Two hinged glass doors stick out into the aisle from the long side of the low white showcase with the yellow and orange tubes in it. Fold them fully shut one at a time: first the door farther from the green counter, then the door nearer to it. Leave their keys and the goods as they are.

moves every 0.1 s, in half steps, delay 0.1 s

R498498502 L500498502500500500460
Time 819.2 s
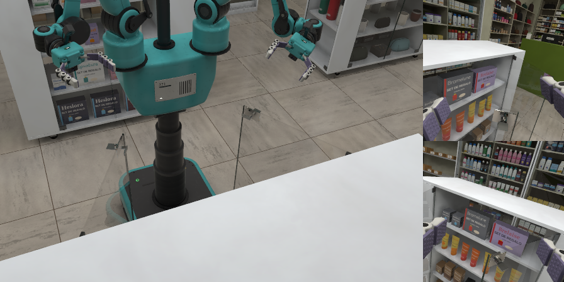C541 R426668508575507434434499425116e411586590 L566674541453508412417463541116e545594625

L502502496504500496460
L509508483509498489460
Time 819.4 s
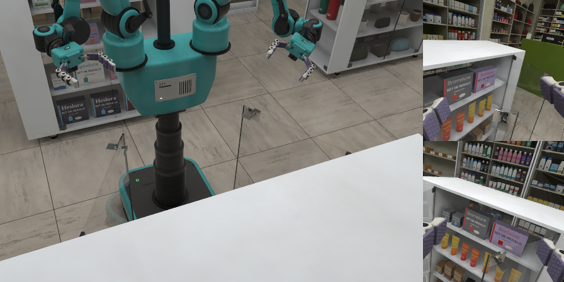C541 R426668508575507434434499425116e411586590 L566674541453508412417463541114e545594625

L514520469517496481460
L519532456522494474460
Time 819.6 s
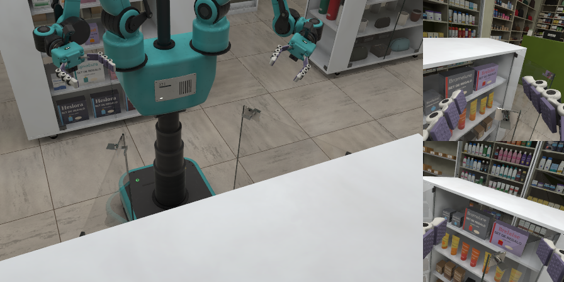C541 R426668508575507434434499425116e411586590 L567675539454512412415465540069e544593625

L520544450526494468460
R500496502 L520554448527492466460
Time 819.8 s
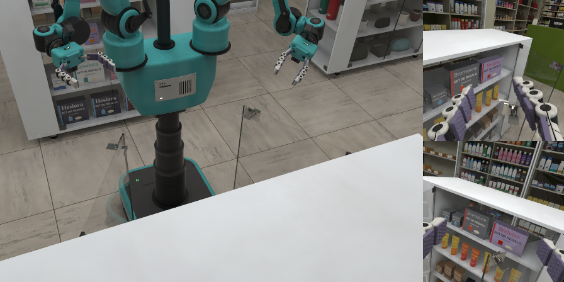C541 R426668508575507434434499425116e411586590 L569678536456520412412469537044e542593625

L518564448529492466469
L512574449529492466500
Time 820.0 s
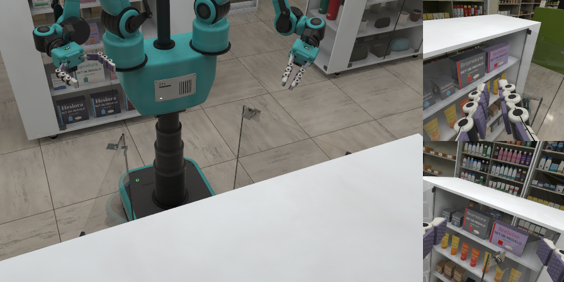C541 R426668508575507434434499425116e411586590 L570682531460531414409475533012e540592624

L506586449531492465500
L498598450531492463500
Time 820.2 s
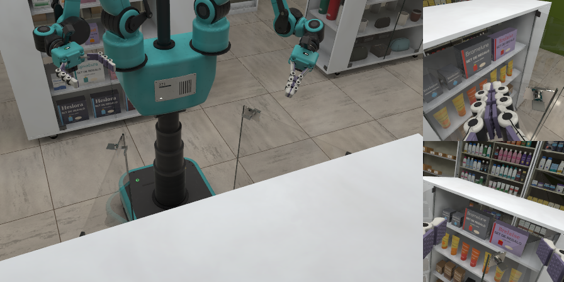C541 R426668508575507434434499425116e412586590 L571689527465541416406481529000e539592622

L490600455529492466500
L485594461524494470500
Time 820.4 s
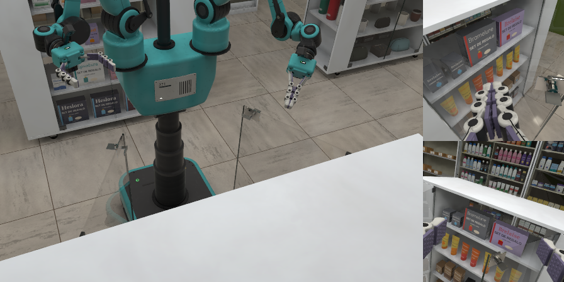C541 R426668508575507434434499425116e412586590 L571695523470549418405486527000e539593619

L486580471520494476500
L486562481515496483500
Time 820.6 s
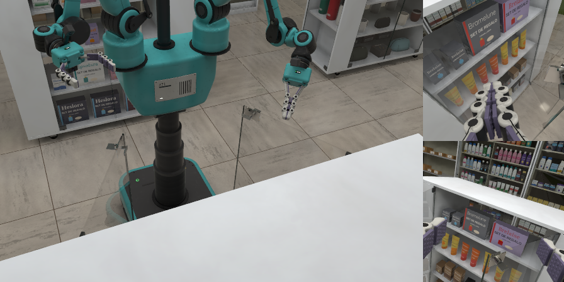C541 R426668508575507434434499425116e412586590 L570705519477559422403495524000e539594615

L489542489511498489500
L494520496506498494500
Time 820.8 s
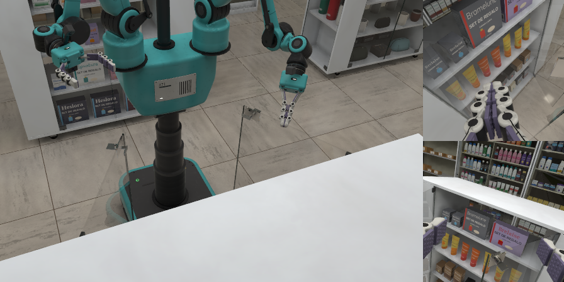C541 R426668508575507434434499425116e412586590 L569709517481562424403498523000e539596612

hold
hold
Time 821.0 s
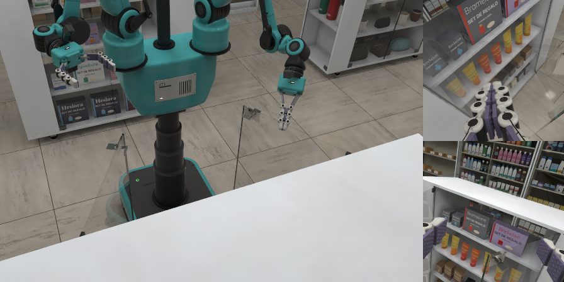C541 R426668508575507434434499425116e412586590 L568712517483564425403500522000e539597610

hold
L500498502
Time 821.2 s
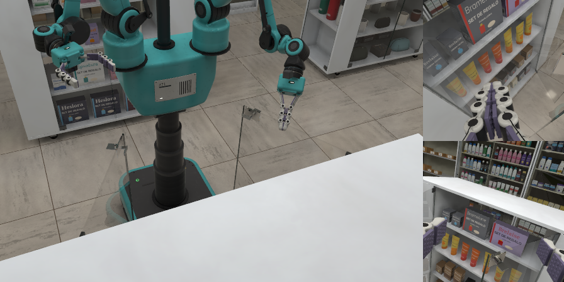C541 R426668508575507434434499425116e412586590 L568712517483564425402500522000e539597610

hold
L494498494
L483496483498498500500
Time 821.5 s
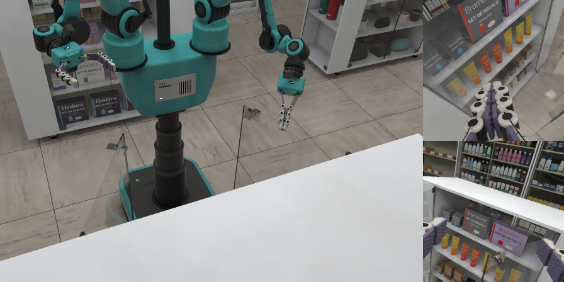C541 R426668508575507434434499425116e412586590 L568712517483564425402500522000e539597610

L474496472498496500500
L467496462498494500500
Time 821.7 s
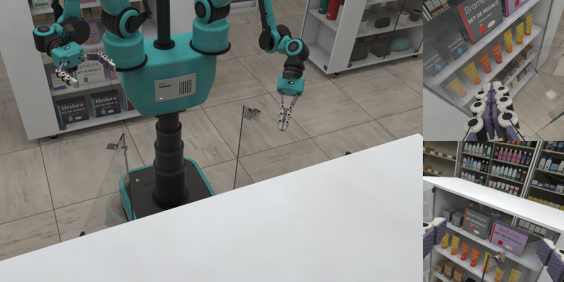C541 R426668508575507434434499425116e412586590 L568712516483564425402500522000e539597609

L464498455498492500500
L460498445496492500500
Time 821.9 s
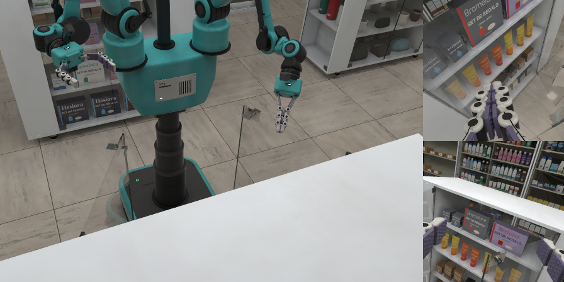C541 R426668508575507434434499425116e412586590 L565712513484564425402500520000e538597608

L456498429496492500500
L455498417494490500500
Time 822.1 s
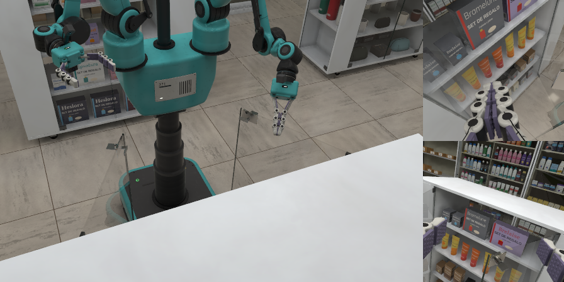C541 R426668508575507434434499425116e412586590 L562712509486563424402500518000e536597606

L456498405494488500500
L460496395494486500500
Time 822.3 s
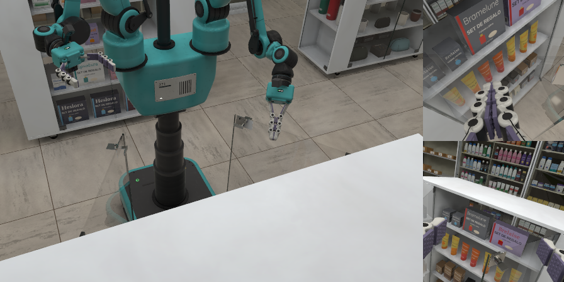C541 R426668508575507434434499425116e412586590 L558712503488563423401500516000e534598603

L465496386494486500500
L473496380494486500500
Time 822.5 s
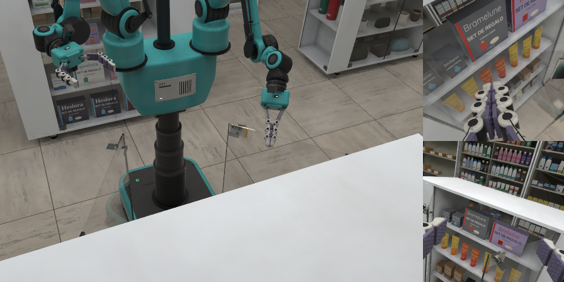C541 R426668508575507434434499425116e412586590 L555712494491561422401500512000e532600599

L483496381494486500500
L491496388494486500500
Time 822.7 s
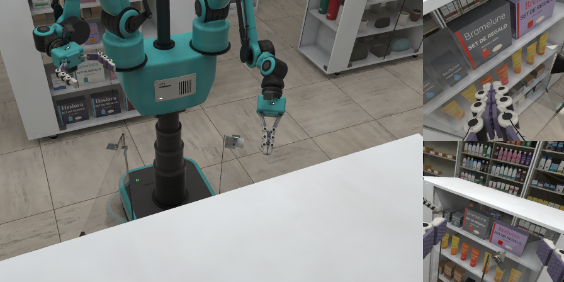C541 R426668508575507434434499425116e412586590 L552712485494560421400500508000e530602595

L500496400494488500500
L507496409494488500500
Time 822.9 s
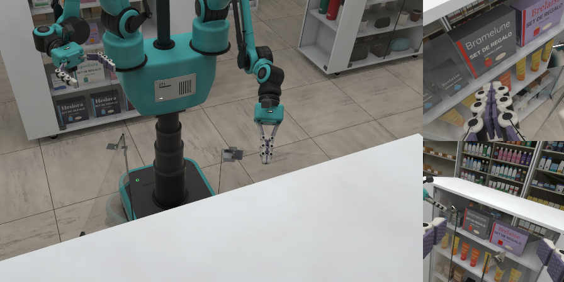C541 R426668508575507434434499425116e412586590 L551712475497559420400500504000e528605591

L514498421494490500500
L516496428494490500500
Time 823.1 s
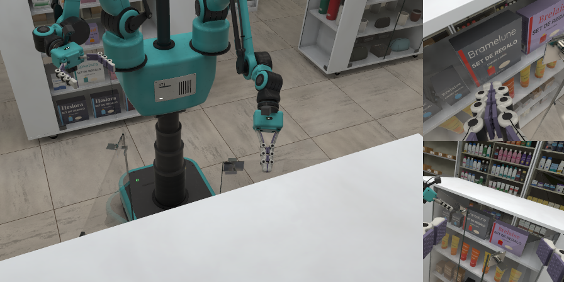C541 R426668508575507434434499425116e412586590 L551712467499558419400500501000e528608587

L517498438496492500500
L518496446496492500500
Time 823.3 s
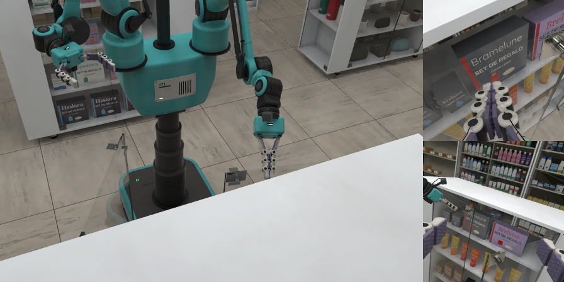C541 R426668508575507434434499425116e412586590 L552712461501557418400500498000e528611584

L517496457
L515496467498496500500
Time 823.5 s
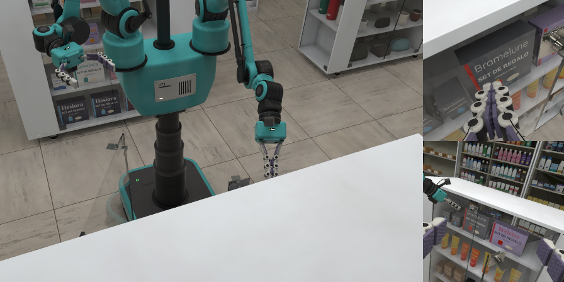C541 R426668508575507434434499425116e412586590 L553712456503557418400500496000e528613582

L512496475
L511498483498498498500
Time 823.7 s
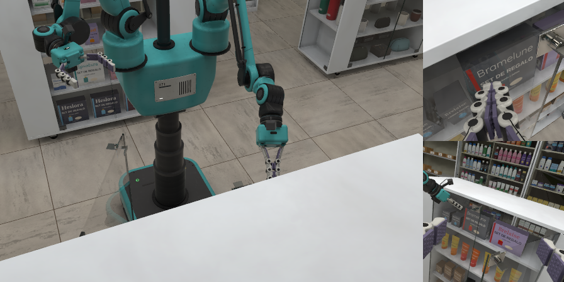C541 R426668508575507434434499425116e412586590 L554712452504556417400499495000e528615581

L507496489
hold
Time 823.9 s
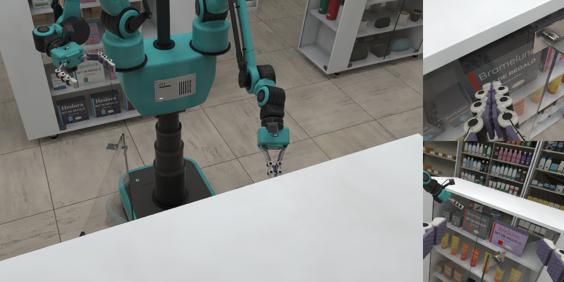C541 R426668508575507434434499425116e412586590 L555712451504556417400500494000e528616580

hold
hold
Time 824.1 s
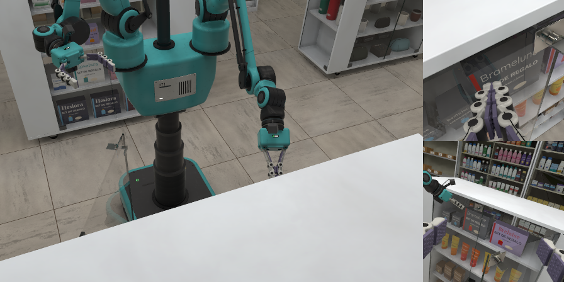C541 R426668508575507434434499425116e412586590 L556712449505556417400500494000e528616580

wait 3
L502494506
hold
hold
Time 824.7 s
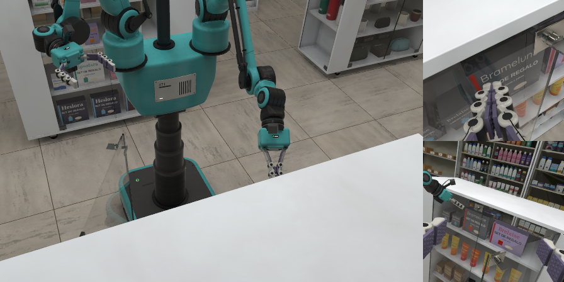C541 R426668508575507434434499425116e412586590 L556712449505555417400500494000e528616579

hold
hold
R498502478502498504460 L498494530
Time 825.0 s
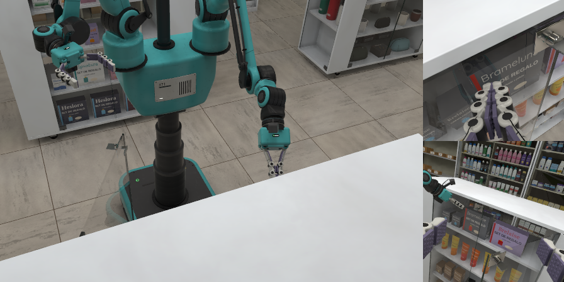C541 R426668508575507434434499425116e412586590 L556712450505555417400500494000e528616580

R496510450507498509460 L495490561500500500540
R493522412511496515460 L494480599500500500540
